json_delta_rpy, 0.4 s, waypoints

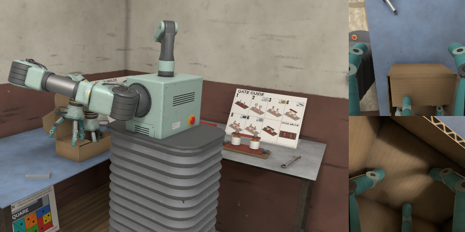R 461 -6 17, 0 1 -100, -9 100 1, 84, tips 0 -50 146, 44 25 146, -43 25 147. L 408 157 111, 3 22 -97, 82 56 15, 142, tips 0 81 147, 68 -39 148, -67 -39 148. Base. Camera -713 1006 590, 54 -80 -25, -82 -57 6

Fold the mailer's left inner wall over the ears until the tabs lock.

{"right": {"position": {"x": -1.6, "y": -0.1, "z": -18.5}, "rotation": {"roll": -0.5, "pitch": 0.0, "yaw": -0.3}, "grip": 0.65, "thumb": {"thumb_x": 0.0, "thumb_y": -4.5, "thumb_z": 0.2}, "index": {"index_x": -4.1, "index_y": 9.3, "index_z": 1.4}, "middle": {"middle_x": -1.6, "middle_y": 5.8, "middle_z": 1.5}}, "left": {"position": {"x": 2.1, "y": -4.9, "z": -17.2}, "rotation": {"roll": 0.5, "pitch": 0.1, "yaw": 0.2}, "thumb": {"thumb_x": 0.0, "thumb_y": 1.0, "thumb_z": -0.1}, "index": {"index_x": 3.0, "index_y": -1.5, "index_z": -1.0}, "middle": {"middle_x": -4.1, "middle_y": -3.2, "middle_z": -1.7}}, "base": {"forward": 0.3, "left": 0.0, "turn_left": 0.0}}
